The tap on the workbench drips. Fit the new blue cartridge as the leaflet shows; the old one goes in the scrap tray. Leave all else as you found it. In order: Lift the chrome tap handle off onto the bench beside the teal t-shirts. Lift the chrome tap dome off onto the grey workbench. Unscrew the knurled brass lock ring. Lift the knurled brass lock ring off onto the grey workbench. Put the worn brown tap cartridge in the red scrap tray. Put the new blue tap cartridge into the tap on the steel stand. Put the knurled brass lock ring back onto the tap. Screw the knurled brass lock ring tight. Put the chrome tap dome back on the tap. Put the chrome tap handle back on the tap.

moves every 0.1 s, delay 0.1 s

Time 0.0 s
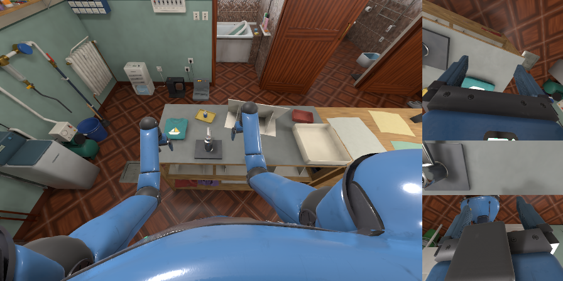C556 R546676375500600500599500517094e550642299 L430682356500600500401500484094e440643279

hold
B502500499
B507500496
B514501493
R500501502 L500501502 B520501490
B524501487
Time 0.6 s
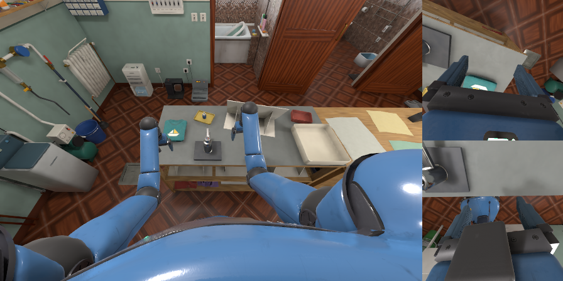C556 R546676376500600500599500517094e550642299 L430682357500600500401500484094e440643279

B527501486
B529502485
B528502485
B525501487
B520501489
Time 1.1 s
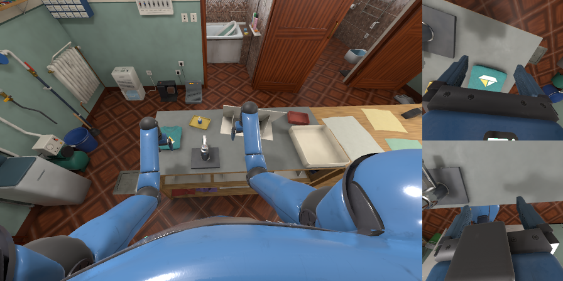C556 R546676375500600500599500517094e550642297 L430682356500600500401500484094e440642277

B515501492
B508500496
hold
hold
hold
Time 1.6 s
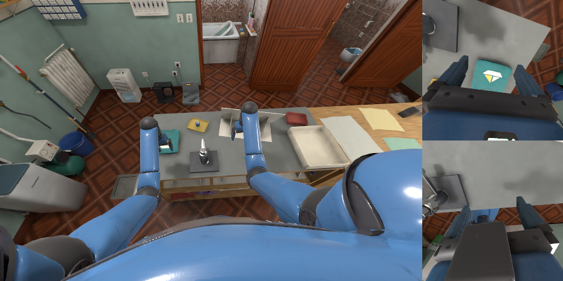C556 R546676375500600500599500517094e550642298 L430682356500600500401500484094e440642278

hold
hold
hold
L518500502500501500466
L536499503500502500500
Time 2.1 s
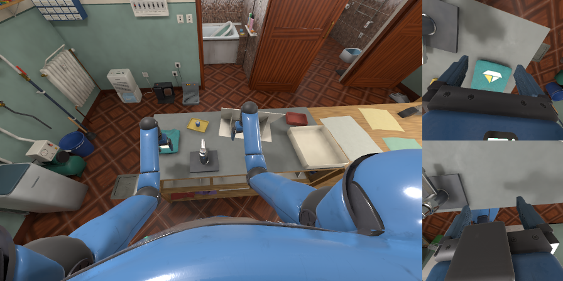C556 R546676375500600500599500517094e550642298 L431682356500600500401500484094e440643279

L545498503500502500500
L548498504500502500500
L548499504500503500500
L548500505
L547500505500502499500
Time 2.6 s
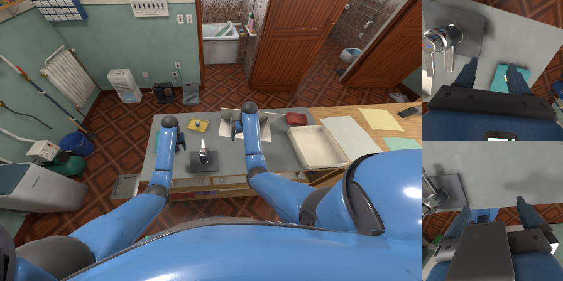C556 R546676375500600500599500517094e550642299 L459682359499600500401499488060e450641281

L547499505500503499500
L548499505
L548499503500502500500
L545499503500503500500
L539499504
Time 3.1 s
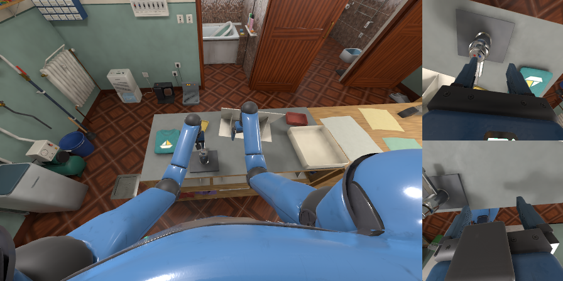C556 R546676375500600500599500517094e550642299 L485682361499600499400499493060e461637286

L523499502501501499500
L507499501
hold
hold
hold
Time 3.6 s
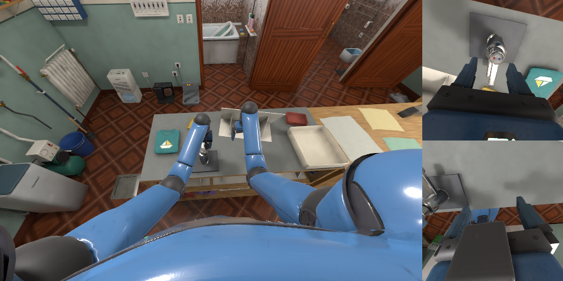C556 R546676375500600500599500517094e550642299 L491681362500600500400500494060e464636287

hold
hold
R501500499
hold
hold
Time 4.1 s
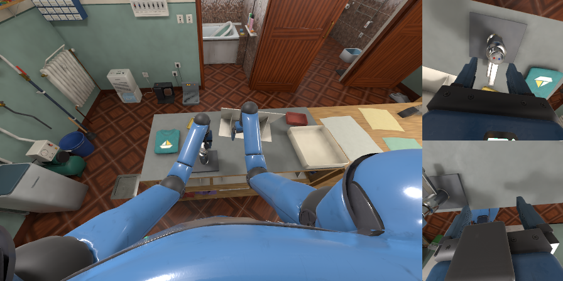C556 R546676375500600500599500517094e550642299 L491682362500600500400500494060e464636287

R500499500
hold
L498504498
L495511495
L494518495499499500500
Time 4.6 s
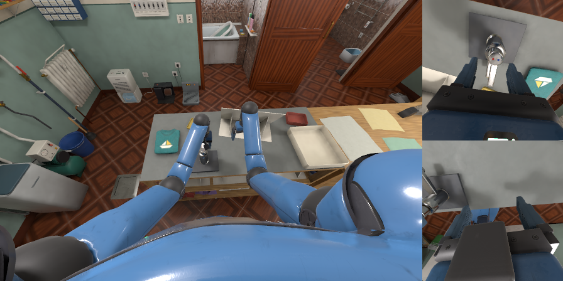C556 R546676375500600500599500517094e550642299 L489684361500600500400500494060e463637286

L496523497
L499523499500500500500
L500517500
L501510500
hold
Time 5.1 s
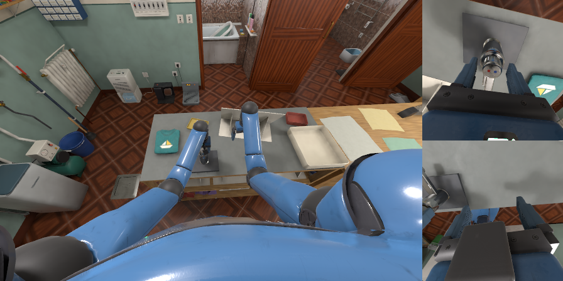C556 R547676375500600500599500517094e550642299 L489694360500600499400500494060e463637285

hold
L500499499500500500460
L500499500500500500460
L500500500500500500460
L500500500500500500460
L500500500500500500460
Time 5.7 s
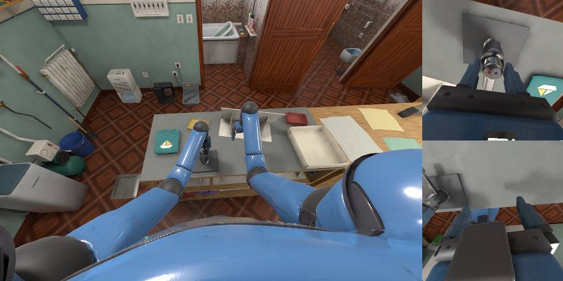C556 R547676375500600500599500517094e550642299 L489694360500600500400500494042e463638285

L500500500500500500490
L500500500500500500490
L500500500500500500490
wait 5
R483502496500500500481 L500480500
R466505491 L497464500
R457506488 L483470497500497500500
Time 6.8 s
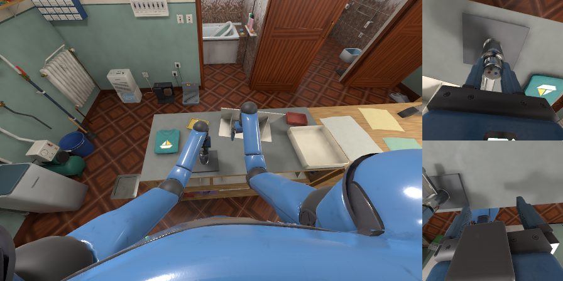C556 R543676374500600500599500517094e549642298 L489691360500600500400500494037e462638284

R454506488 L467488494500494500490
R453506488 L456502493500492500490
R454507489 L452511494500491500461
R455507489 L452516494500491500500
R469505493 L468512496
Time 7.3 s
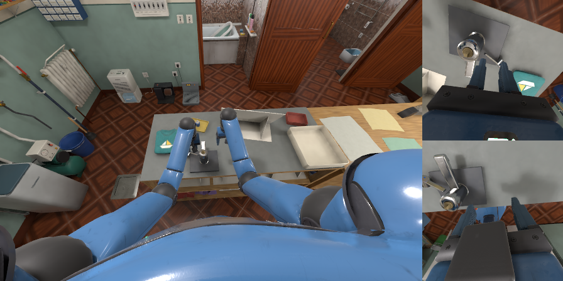C556 R519680368500600500599500517075e541643294 L471686358500600500402500482029e455641281

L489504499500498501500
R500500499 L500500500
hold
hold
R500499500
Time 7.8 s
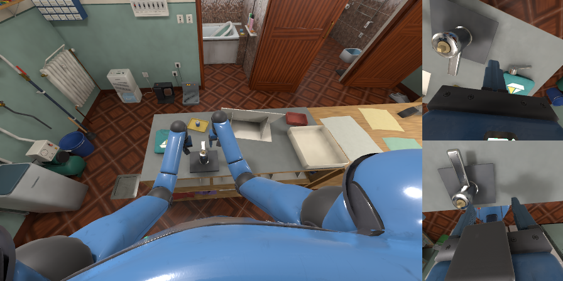C556 R511682366500600500599500516075e538643293 L463689357500600500403500477000e451643279

hold
R497500499 L497500502
R487502496 L489502510
R474504493 L479504520
R465505491 L471505527
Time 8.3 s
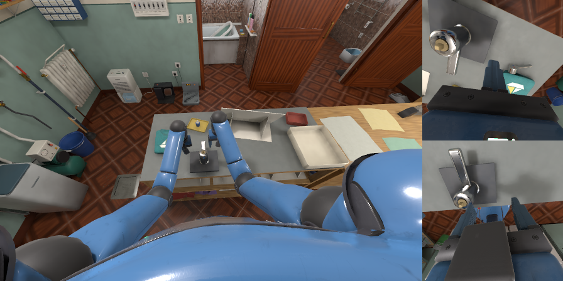C556 R507682365500600500599500517075e535643293 L459690360500600500403500477000e450641283

R461505490 L467506530
R463505491 L466506531
R469504493 L467506530
R483502495 L470505527
L475503523
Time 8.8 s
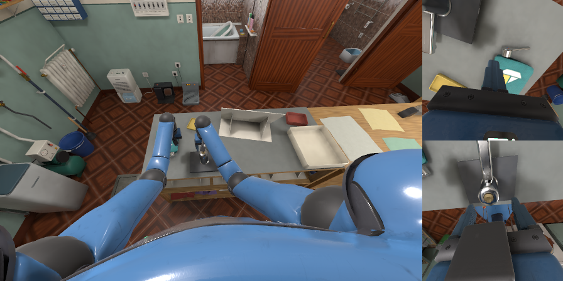C556 R490685360500600500599500517075e530641293 L444693375500600499403500477000e445632295

L486501513
R501499500
hold
hold
hold
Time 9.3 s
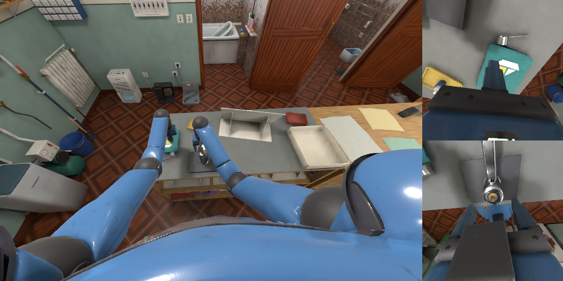C556 R488685360500600500599500517075e529641293 L436694381500600500403500477000e441626302

hold
hold
R499500501 L500500500
hold
hold
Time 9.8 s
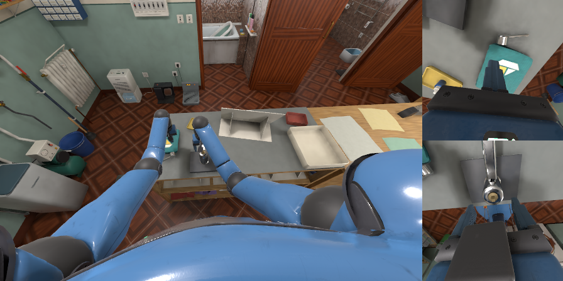C556 R488685360500600500599500517075e529641293 L436694381500600500403500477000e442626302

hold
R501514499
R502528499
R502534499
R501532500
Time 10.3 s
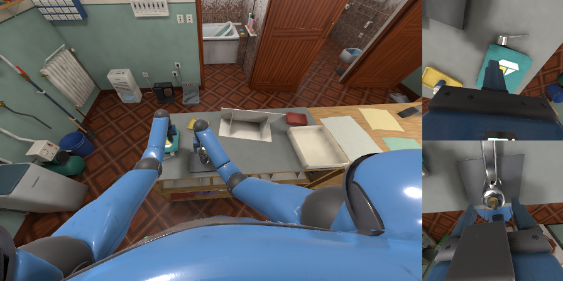C556 R489695360500600500599500517075e530642292 L436694381500600500403500477000e442626302

R500525500
R500517500
R500508500
R500502499
hold
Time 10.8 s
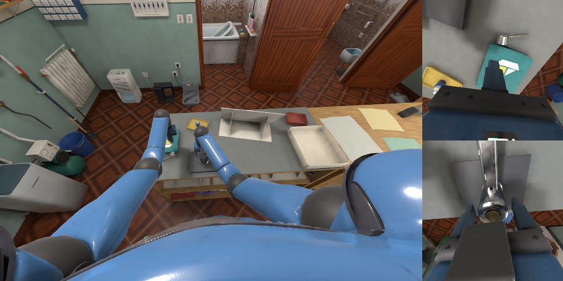C556 R489703360500600500599500517075e530642292 L436694381500600500403500477000e442626302

R500499500500500500460
R500499500500500500460
R500500500500500500460
R500500500500500500460
R500500500500500500460
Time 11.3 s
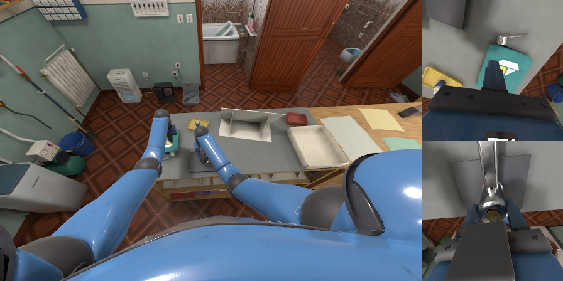C556 R489703360500600500599500517055e530642292 L436694381500600500403500477000e442626302

R500500500500500500490
R500500500500500500490
R500500500500500500490
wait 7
R500488500 L508498497500516500540
R500475500 L517496494500532500540
R500469499 L521495492500538500540
R502468499 L521495491500538500540
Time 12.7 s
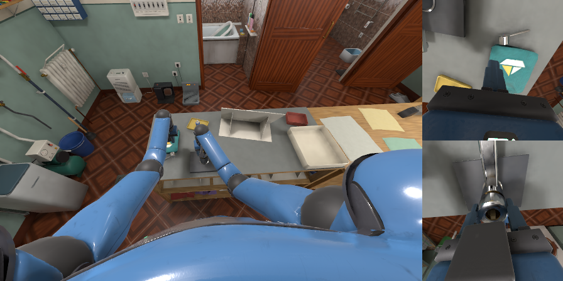C556 R489698360500600500599500517054e530642291 L440694379500600500400500501000e443627300

R513471499 L520496491500538500540
R526477500 L520496492500538500540
R539489499 L519496492500538500530
R547500499 L520496493500538500500
R547512498 L520496492500538500500
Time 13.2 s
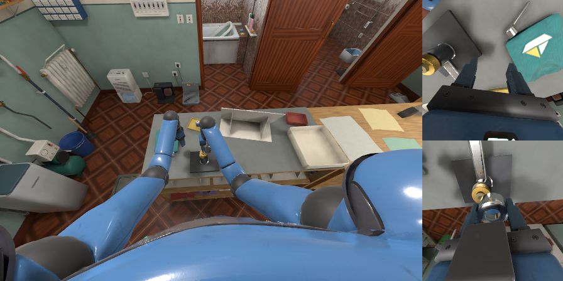C556 R499685360500600500599500517054e534644290 L451691375500600501426500568067e448632295

R543522498 L521495492500537500500
R538529498 L520495492500537500500
R535533499 L519496491499538500500
R534535500 L518497492499538500500
R535536499 L519496493500538500500
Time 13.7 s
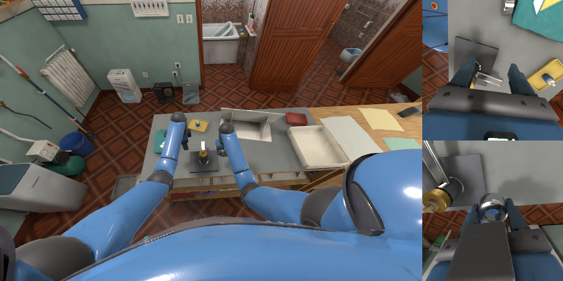C556 R524700359500600499599500517054e545649282 L463689370500600500497500600068e453635291

R535535499 L520496492500538500500
R534535499 L521496492500537500500
R529535499 L520496492500537500500
R522535499 L519497491500538500500
R512529499 L519497492500538500500
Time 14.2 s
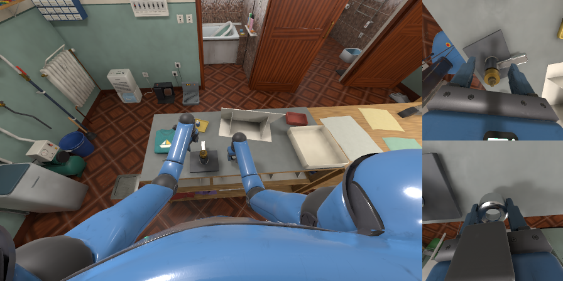C556 R540718359500600499599501517054e549649280 L473687367500600500558500581068e456636289

R503521500 L519497493500538500500
R500514500 L519498492500538500500
R500509500 L519498492500537500500
R500505500 L520498492500537500500
L518498492500535500500
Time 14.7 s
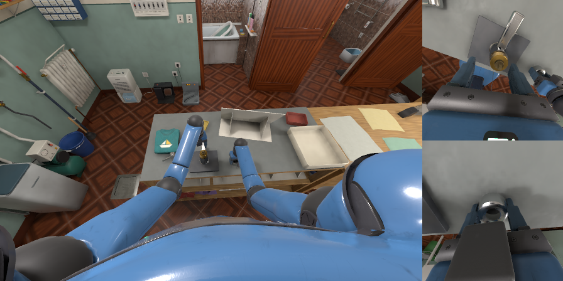C556 R543729359500600500599500517054e550649282 L484685362500600500598500522068e461637286

L511499495499521500500
L503500498500507500500
L500500500
hold
hold
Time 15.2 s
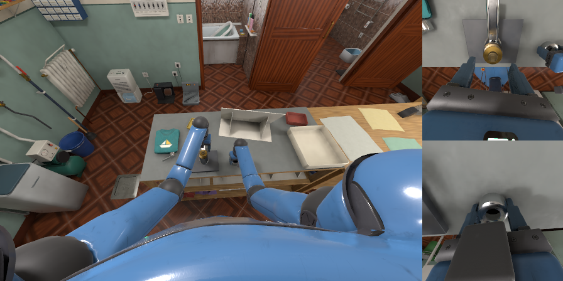C556 R543730359500600500599500517054e550649282 L489685360499600501599501488068e463637285

hold
R500499499500500500521 L500513500
L500527501
R500500500 L500533500499500500500
L500531500
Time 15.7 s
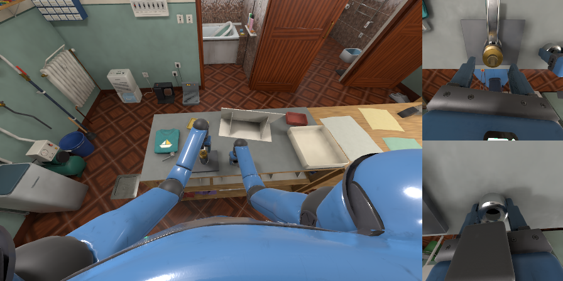C556 R543729359500600500599500517063e550649282 L489693361499600500599501488068e463637285

L500524500
L500516500
L500508500
hold
hold
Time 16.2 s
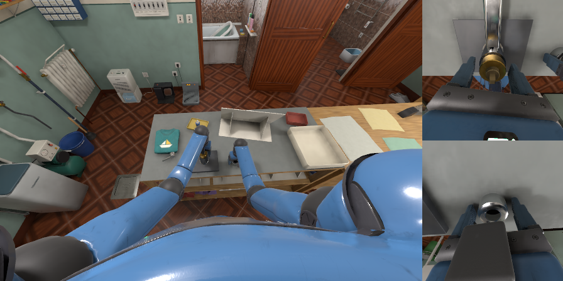C556 R543730359500600500599500517075e550649282 L489703360500600500599500488068e463637285

L500499499500500499460
L500499500500500500460
L500500500500500500460
hold
L500500500500500500460
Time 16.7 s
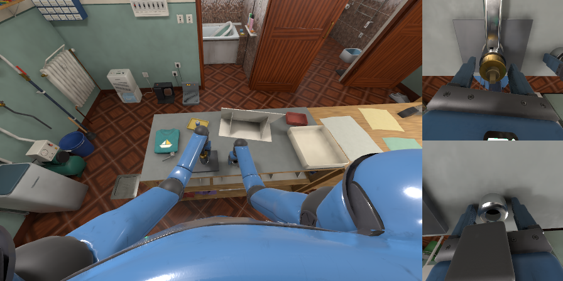C556 R543729359500600500599500517075e550649282 L489703360500600500599500488059e463637285

L500499500500500500460
L500499500500500500490
L500499500500500500490
L500499500500500500490
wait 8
L500498500
hold
hold
L500498500500477500500
L500498500500453500500
L500498500500446500500
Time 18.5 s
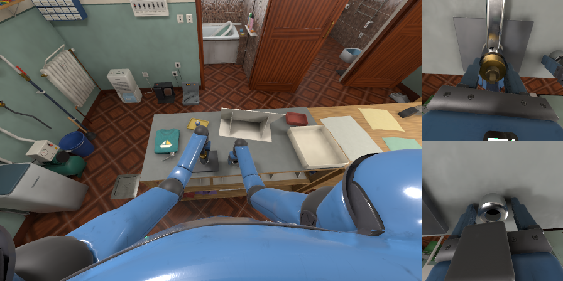C556 R543729359500600500599500517075e550649282 L489703360500600500600500502048e463637285

L500498500500446500500
L500498500500445500500
L500498500500445500500
L501498500500445501500
L501498500500445501500
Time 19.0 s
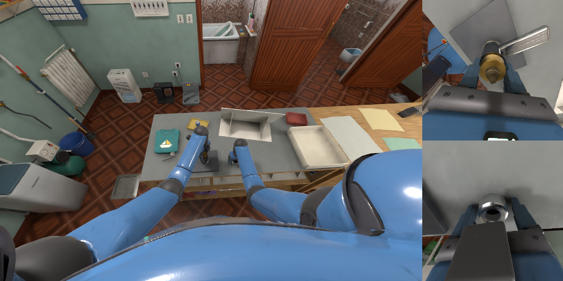C556 R543729359500600500599500517075e550649282 L489703360500600500549500587048e462637285

L501498500500446500500
L501498500500446500500
L501498501500445500500
L501498501500445500500
L501498501500445500500
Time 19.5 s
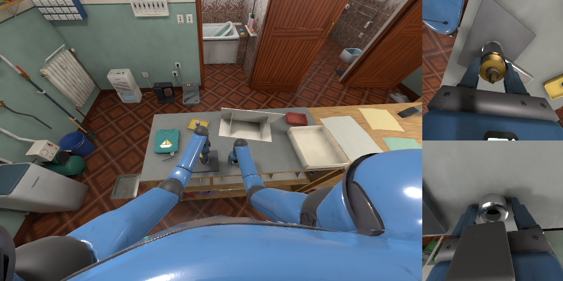C556 R543729359500600500599500517075e550649282 L489703360500600500449500586048e463638285

L501498501500445500500
L500498501500445500500
L500498501500446500500
L500498501500446500500
L500498501500445500500
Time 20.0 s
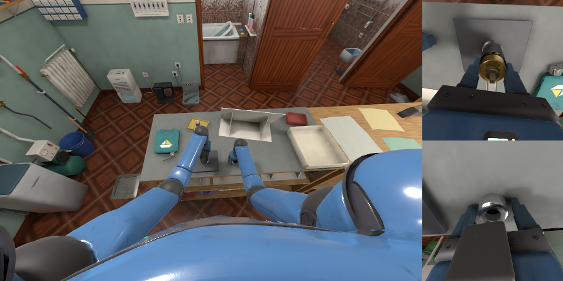C556 R543729359500600500599500517075e550649282 L489703360500600500400500499048e463637285

L500498501500445500500
L500498501500445500500
L500498501500445500500
L500498501500445500500
L500498501500445500500
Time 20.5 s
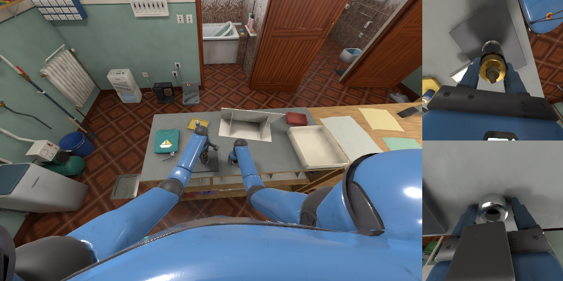C556 R543729359500600500599500517075e550649282 L489703360500600500451500413048e463637285

L500498501500445500500
L499498501500446500500
L499498501500446500500
L500498500500445500500
L500498500500449500510
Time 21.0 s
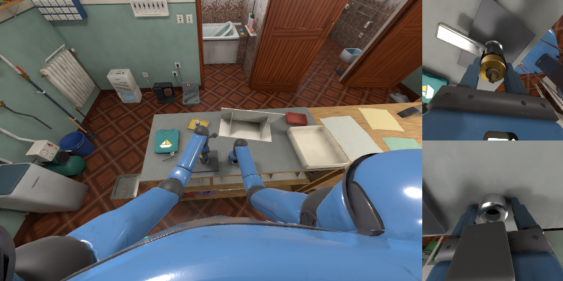C556 R543729359500600500599500517075e550649282 L489703360500600500550500414048e462637285

L500498500500468500500
hold
hold
hold
hold
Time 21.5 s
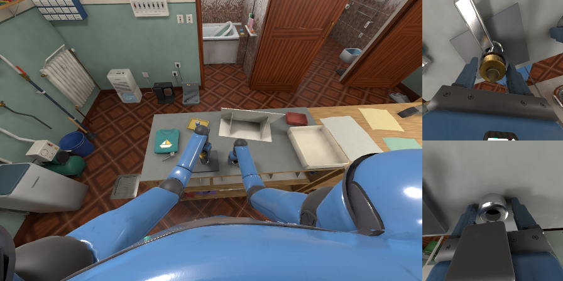C556 R543730359500600500599500517075e550649282 L489702361500600500585500448058e463637285

L499501499500504500500
L499501499500523500500
L500500500500543500500
L500499500500553500500
L500499500500555500500
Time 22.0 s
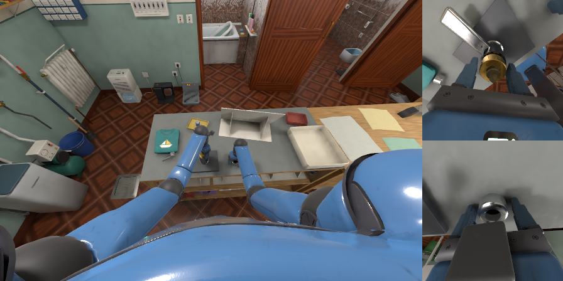C556 R543729359500600500599500517075e550649282 L489702361500600500554500416058e463637285

L500500499500555500500
L500500500500554500500
L500500500500554500500
L500499500500555500500
L500499499500555500500
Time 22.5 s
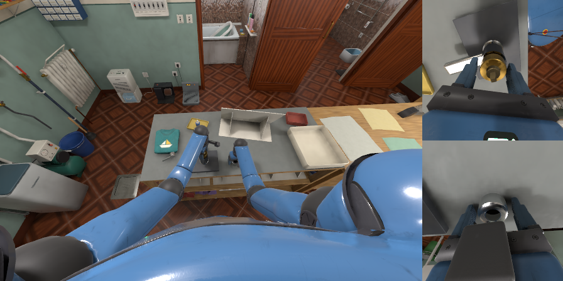C556 R543729359500600500599500517075e550649282 L489702361500600500445500416058e463637285

L500500499500554500500
L500500500500554500500
L500500500500555500500
L500499500500555500500
L500500500500555500500
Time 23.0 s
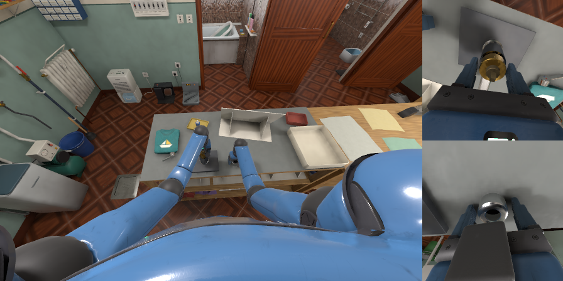C556 R543729359500600500599500517075e550649282 L489702360500600500400500495058e463637285

L500500500500554500500
L500499500500554500500
L500499500500555500500
L500500500500555500500
L500500499500554500500
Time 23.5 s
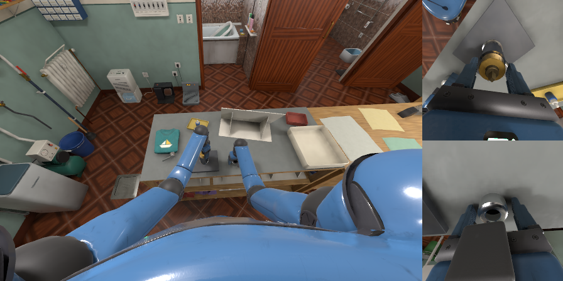C556 R543729359500600500599500517075e550649282 L489702361500600500445500584058e463637285

L500499499500555500500
L500500500500555500500
L500500500501554500500
L500500500501554500500
L500500499500555500500
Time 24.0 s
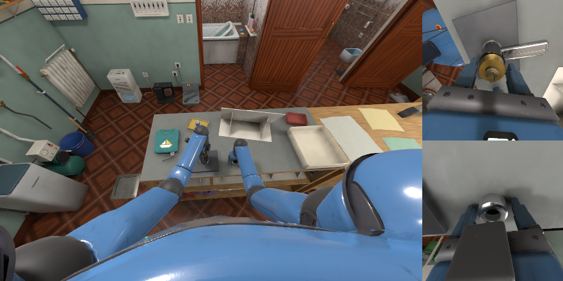C556 R543729359500600500599500517075e550649282 L489702360500600500545500590058e463637285

L500499500500555500500
L500499500500555500500
L500500500500554500500
L500500500500550500500
L500499500500532500500
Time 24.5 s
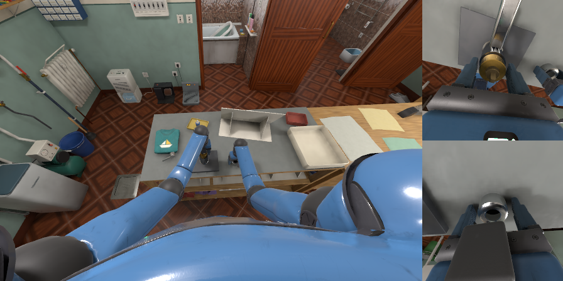C556 R543729359500600500599500517075e550649282 L489702360500600500600500507058e463637285

hold
hold
L500500499500500500460
L500500499500500500460
L500500500500500500460
hold
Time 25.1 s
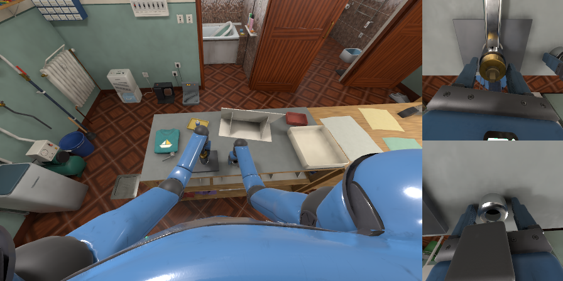C556 R543729359500600500599500517075e550649282 L489702360500600500599500488053e463637285

L500500500500500500460
L500500500500499500490
L500500500500499500490
L500500500500500500490
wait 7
L500501500
